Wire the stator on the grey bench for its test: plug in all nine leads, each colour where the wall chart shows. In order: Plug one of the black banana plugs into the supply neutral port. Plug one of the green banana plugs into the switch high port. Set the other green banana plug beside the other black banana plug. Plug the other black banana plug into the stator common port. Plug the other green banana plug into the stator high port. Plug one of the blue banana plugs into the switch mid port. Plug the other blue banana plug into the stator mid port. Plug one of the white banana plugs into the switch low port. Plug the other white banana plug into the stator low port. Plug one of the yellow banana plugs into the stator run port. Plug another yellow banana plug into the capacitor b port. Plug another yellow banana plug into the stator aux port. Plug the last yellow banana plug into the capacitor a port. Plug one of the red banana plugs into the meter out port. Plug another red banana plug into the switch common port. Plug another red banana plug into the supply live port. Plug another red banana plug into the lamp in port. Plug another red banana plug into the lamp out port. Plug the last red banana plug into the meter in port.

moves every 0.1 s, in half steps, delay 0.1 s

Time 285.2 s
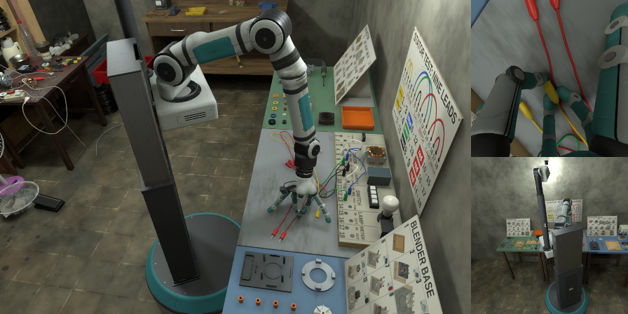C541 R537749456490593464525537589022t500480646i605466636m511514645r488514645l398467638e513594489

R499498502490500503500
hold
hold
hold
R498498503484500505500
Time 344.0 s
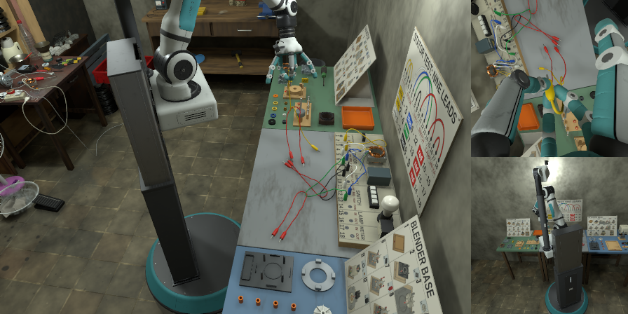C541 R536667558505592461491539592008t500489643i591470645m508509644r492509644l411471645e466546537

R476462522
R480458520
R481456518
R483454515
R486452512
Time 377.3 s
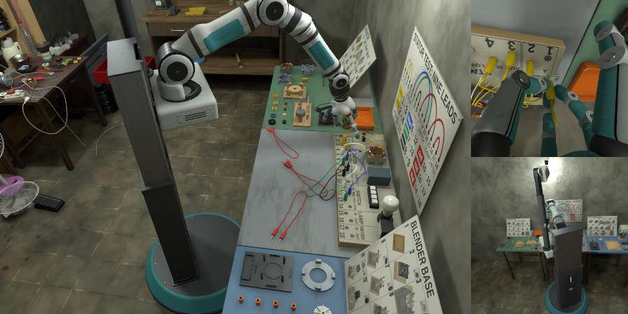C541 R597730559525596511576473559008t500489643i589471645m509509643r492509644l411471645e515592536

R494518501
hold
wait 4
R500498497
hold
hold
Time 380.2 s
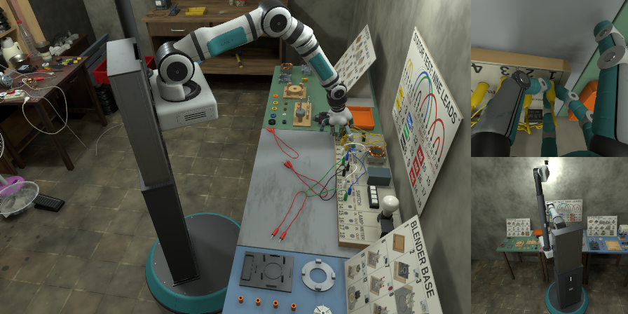C541 R596742559523597509577476559007t500491642i589471645m509509643r492509643l411471645e519602538

R494522495
hold
hold
hold
R498508496t500517487i502499499m487484487r512485487l498499499
R500498497t500506496i511497494m494493495r506494495l490497495
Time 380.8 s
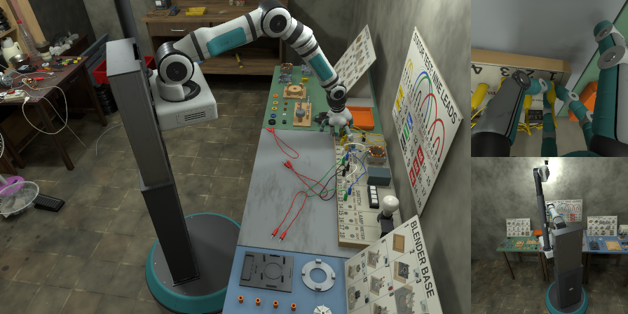C541 R596742559524597509577476559007t500492641i589471645m509510643r492509643l411471645e519603538

R500498497t500492503i517494490m502504501r498505501l482494490
R500498497t500487505i516495489m504508503r495509503l483494489
R500496497t500486505i512496491m505509503r494510503l488496491
R498492499i509497492m504507503l491497492
R497486498t500493503m502503501r498503501
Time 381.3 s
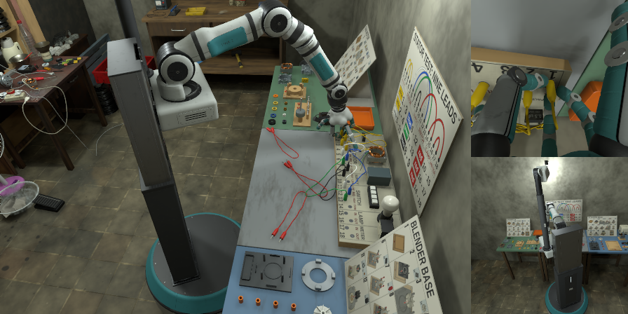C541 R596742559523597509577476559022t500482645i606465635m512516646r488516645l393465634e519602537

R497478498500500503500t500495502
R500466497504500511500t500500501
R501456498508498522500t500502500r501499500
R501450498513496533500t500503499
R499446502513496538500
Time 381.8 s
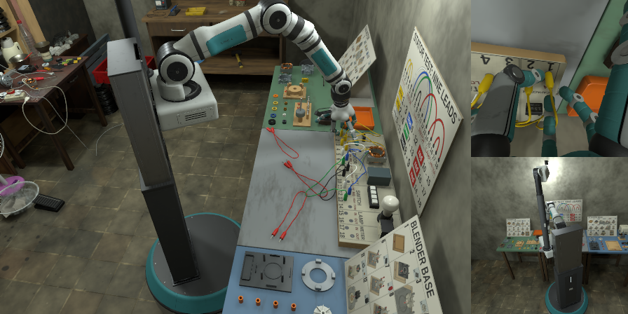C541 R596735559514598512579481559031t500476647i612463629m514519647r486519646l388463630e518599536

R495442506512496540500
R493438509510494536500l498500499
R490436513507496523500
R487440507505500509500t500498500m501501500r499502500
R479462481t500496500m502502500r498503500
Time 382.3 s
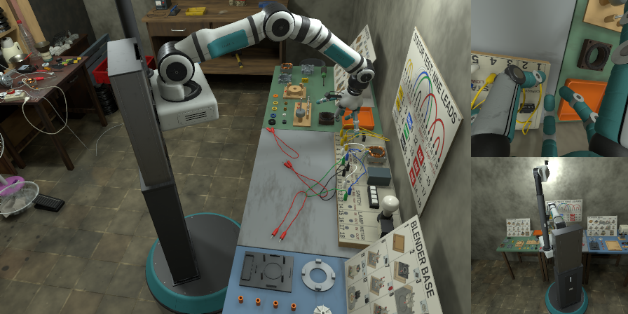C541 R594720562483596522580500561029t500478646i612463629m514519647r487518647l388464629e520603532

R468492450
R460506428498498499500m501502500l501500501
R452506415497494498500
R446506403494492495500
R441506393491490495500
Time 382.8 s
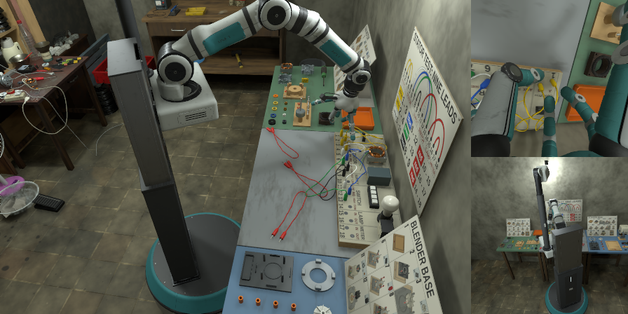C541 R585716548484596522579499562036t500474646i612463629m515521647r485521647l387463629e517591526

R438506391491490495500
R438508391491490495500
R438508391490488497500
R438508391490488497500
R438508391490488497500
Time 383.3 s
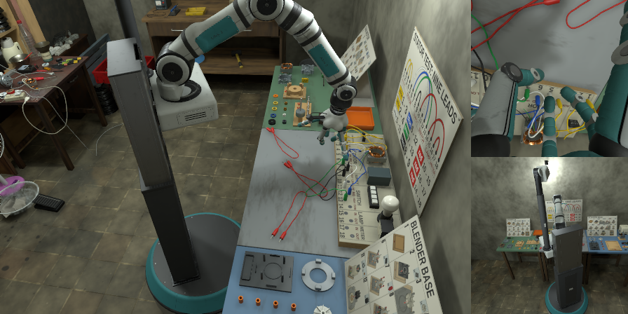C541 R569719518487598513572501569036t500474646i612463629m515521647r485521647l387463629e511579513

R438508391487488497500
R441506391487488497500
R441506391490488497500
R438508391490488497500
R438508391490490497500
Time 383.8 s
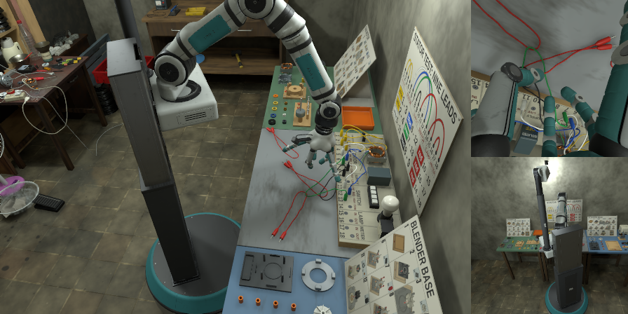C541 R552721488489599502564505577036t500474646i612463629m515521647r485521647l387463629e505573500

R438508391492492497500
R438508391492492497500
R438508391490490497500
R441510391490490497500
R444518396491492498500
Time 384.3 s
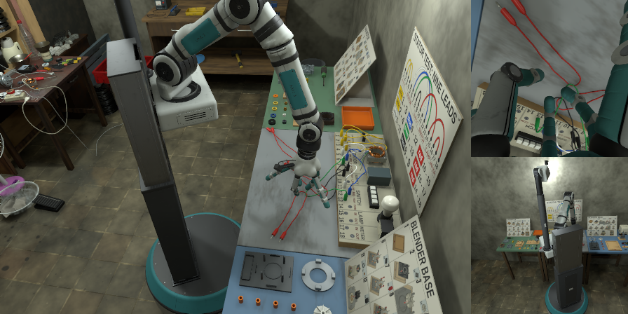C541 R535724458492600494557509582036t500474646i612463629m515521647r485521647l387463629e497571484

R448528404493494499500
R456546426
R471558447
R481556465
R489546479
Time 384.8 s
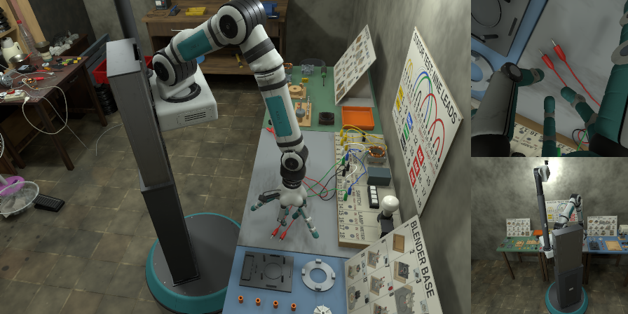C541 R523734435494599490553512584036t500474646i612463629m515521647r485521647l387463629e493579469

R493526489
R497506498
hold
hold
hold
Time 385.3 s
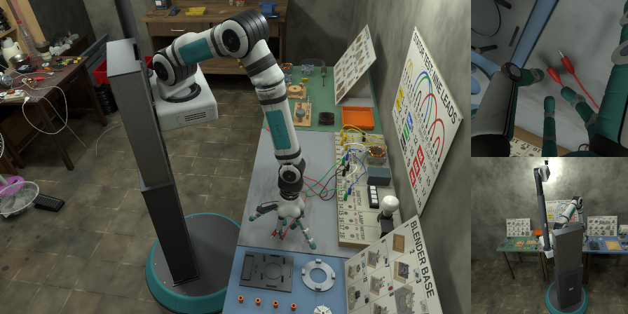C541 R521740432494599489553512584036t500474646i612463629m515521647r485521647l387463629e495585465

hold
R498498503
hold
R498498503
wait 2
R499498502
R496506502
R489522504500498500500
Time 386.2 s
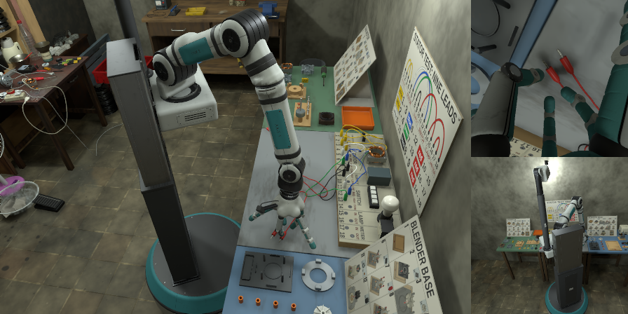C541 R521740432494599489553512584036t500474646i612463629m515521647r485521647l387463629e495585465

R488530503
R492532501
R499526502
R501520506
R501512506t500503500m498497500r502497500
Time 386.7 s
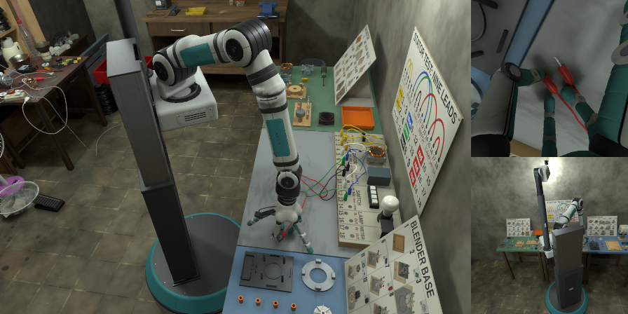C541 R519748433493599490552512584036t500474646i612463629m515521647r485521647l387463629e496590463

R499506504t500505500m497496500r503496500
R497506500
Rt500501500m500501500r500501500
R494504498t500503498i498501503m498498499r502498499l502500502
Ri496501504l504501503
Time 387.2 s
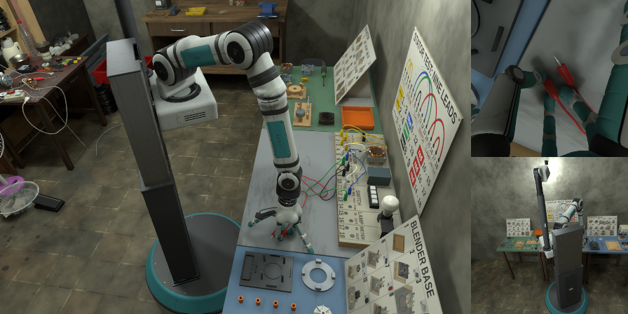C541 R520749433494599489552512584027t500478646i612463629m513517646r487517646l387463629e497592463

R494504498t500503499i495502505l505501504
R495502496i494502505l504501503
Rl506502505
R496502499l506502505
R496502499495500504500i497501502
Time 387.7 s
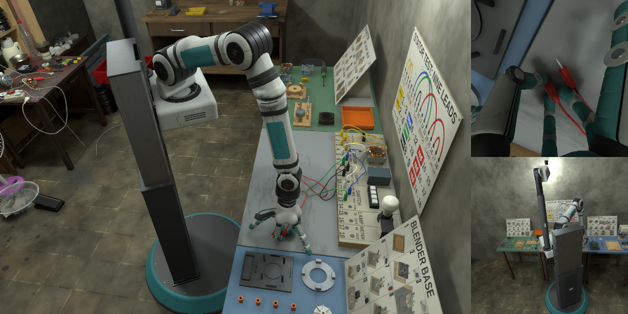C541 R519750432494599489552512584023t500481645i606466635m512516645r488516645l393465634e497592463

R496500502485500509500i496501503
R498498506479500514500
R501498506475500516500
R501498506472500516500
R501498506471500518500
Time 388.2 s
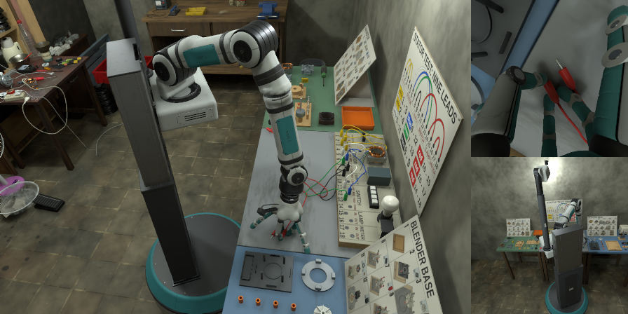C541 R519749432485596476551528582022t500481645i602467638m511515645r488515645l398466638e501593468

R502498504475500516500
R500498503484500508500
R499498502493500502500
hold
hold
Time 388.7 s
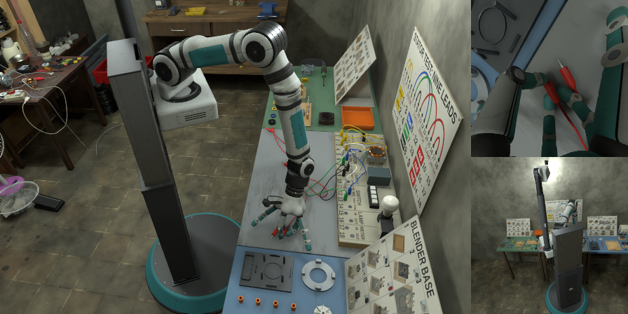C541 R520749433476589460547547575022t500481645i601467638m512515645r489515645l398466638e507596474

R500500503485500509500
R501498506474500518500
R503498510470500519500
R504500508468500518500
R502500507467500520500
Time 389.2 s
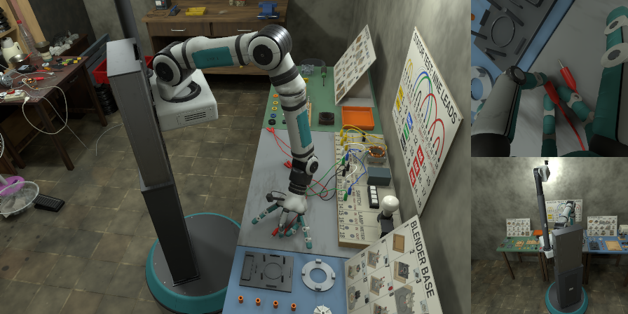C541 R520748433467579448541562567022t500481645i601467638m512515645r489515645l398466638e512602480

R501500506468500518500m500501500
R499500504481500511500
hold
Rm500503501r500503501
hold
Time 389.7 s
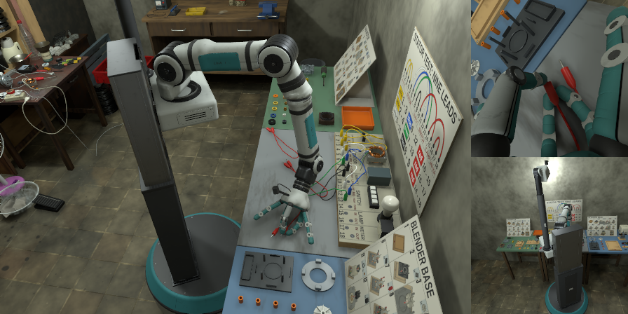C541 R521747434458562434533578553020t500481645i601467638m511513644r489513644l398466638e518611486

Rt500499502i511497491m501505503r499504503l489497491
Rt500502501m499501502r501501502
Rt500503501m499501502r502500502
Rt500504500m498499501r503498501
Rt500503499m498500500r503499499l499500499
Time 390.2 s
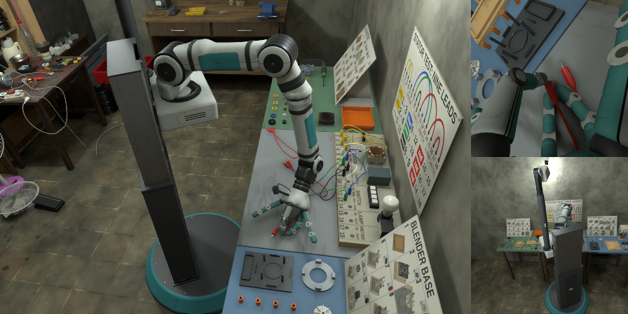C541 R521747434458562434533578553019t500482646i611464631m511513646r489513646l388464630e518611487

Rt500511494i497501503m493493496r507492495l502501502
Rt500518489i494502505m489488491r511487490l506502505
hold
Rt500513492i494502505l506502505
Rt500511493i494502505m492491493r508491493l506502505
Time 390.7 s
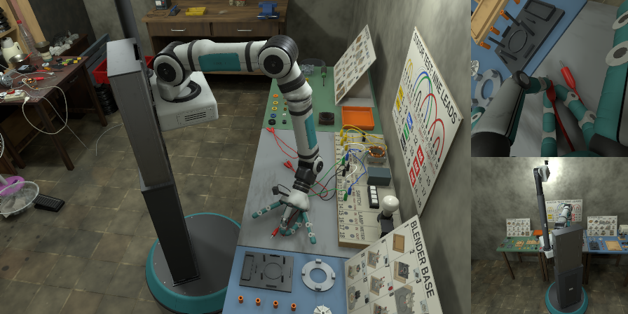C541 R520748434458562434533578553008t500489644i607465634m509510645r492510645l392465633e518612486

Rt500510494i494502504m493492494l506502505
R499496502t500513492i494502504m491491493r509490492l506502504
R500482503t500518487i494502504m488486488r512485488l506502504
R502464504t500519486i493502504m488485488r513485487
R502444507t500519486i493502504r513484487l506502503
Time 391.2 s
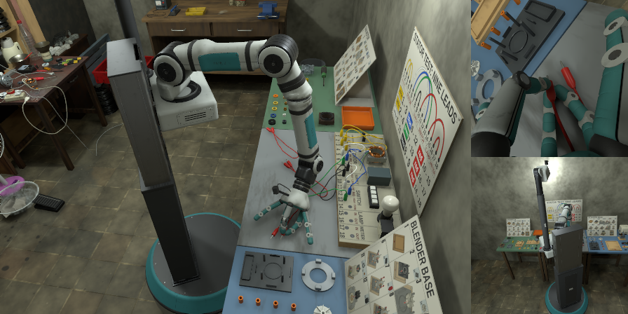C541 R521746434458562434533578553008t500490644i599468640m509510645r492510645l400468640e518610487

R503428510
R506410512i496501502l505501503
R507394513i496501502l505501502
R506382512498502499500
R503382512498504496500
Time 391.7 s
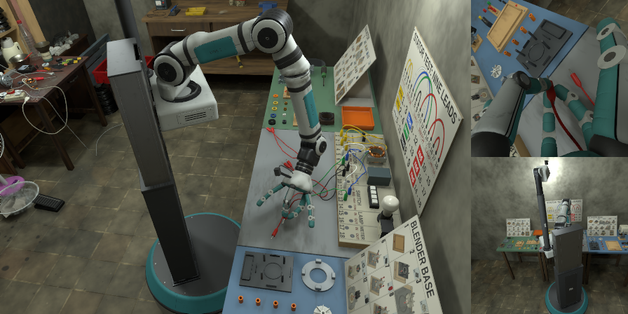C541 R523725437459562433533578553008t500490643i591470644m509509644r492509645l407470644e513591491

R501406508497508488500
R501434506496516476500
R499452504497528462500
R499456502497536452500
R497458500496542449500
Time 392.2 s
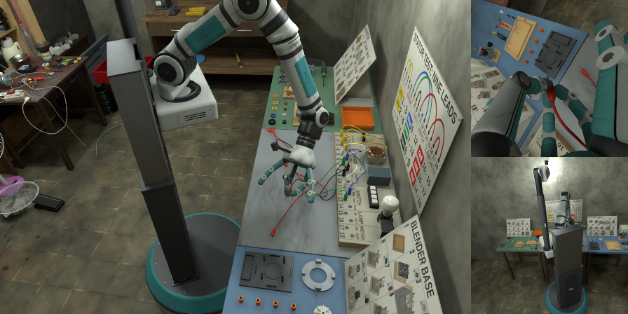C541 R524703439463568437553571545008t500490643i590471645m509509644r492509645l410471645e501570495

R496458502499542449500
R498456503499542449500
R498456503500542452500
R498456503501544453500
R496456502504546452500
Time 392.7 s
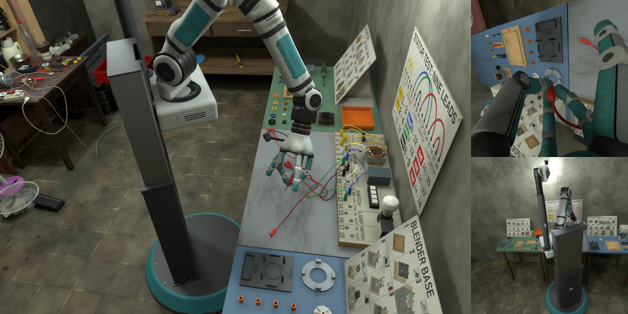C541 R524691440476582447592536514008t500490643i590471645m509509644r492509645l410471644e485556496

R496458502506546454500
R496458502507546455500
R499456502508546458500
R500456500509546459500
R503458500511548460500
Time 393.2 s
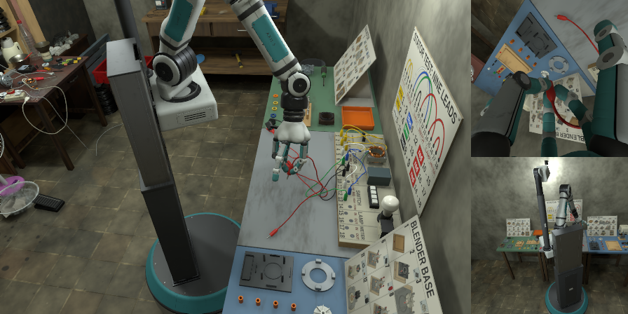C541 R524680441493591458596494471008t500490643i590471645m509509644r492509645l410471644e469546499

R507462498514550463500
R515468494514548465500
R522474492512544469500
R522486492510536475500
R523500490510526480500
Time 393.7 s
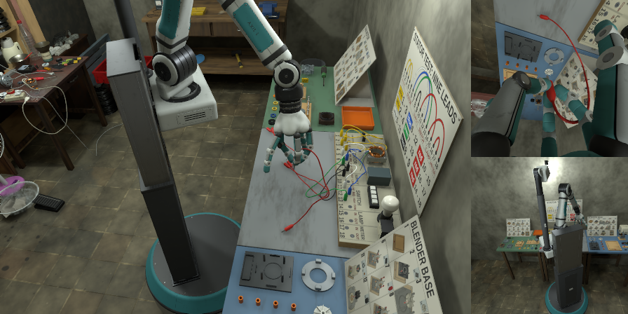C541 R528671440509594468566470431008t500490643i590471645m509509644r492509645l410471644e460543501

R543526478507516488500
R567552466504508495500
R581574461502502497500
R581586461502500497500
R577592466502500497500
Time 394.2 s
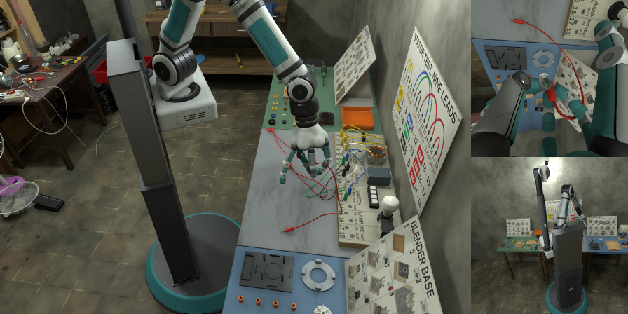C541 R542681433514595472552469421008t500490643i590471645m509509644r492509645l410471644e473550492

R572596472
R570598478501500498500
R568600484
R562600492
R554598496
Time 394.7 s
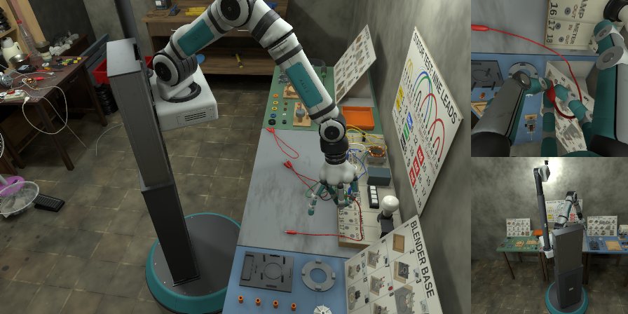C541 R563708426514596474551471419008t500490643i590471645m509509644r492509645l410471644e495573479

R543588500
R532576502
R523560503
R515544504
R506522505
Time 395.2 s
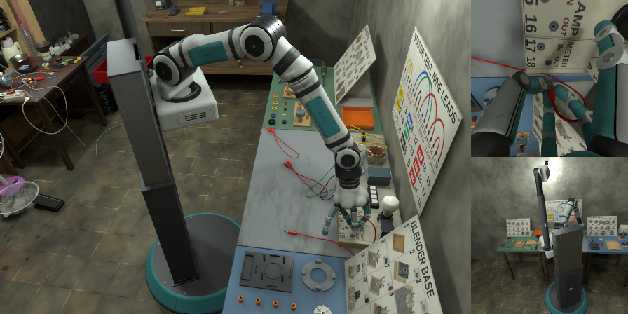C541 R574731425515595474551470419008t500490643i590471645m509509644r492509645l410471644e507594475

R500506503
hold
hold
hold
hold
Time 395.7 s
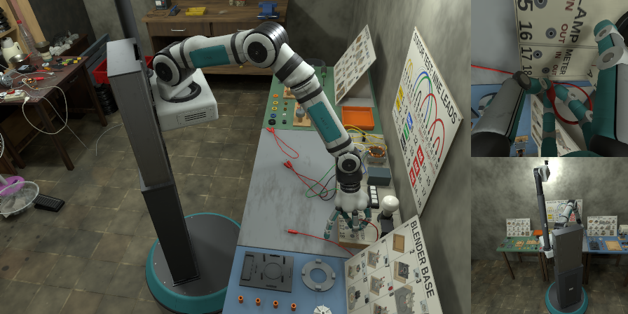C541 R576734426515595474551470420008t500490643i590471645m509509644r492509645l410471644e508597475

R497502500500498500500t500523483m485483485r515482484l501500501
R498510503502498501500t500523482m485482484r515481483
R498512503t500524482
R499508502
R497508500
R497508500
